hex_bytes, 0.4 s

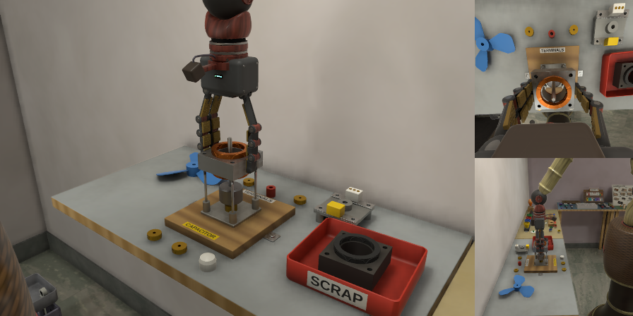R -16 289 707, 0 100 -1, 77 0 -64, 83. Camera 422, -1 38 92, 100 1 0

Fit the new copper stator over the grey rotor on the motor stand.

7FA7F7881800800800792
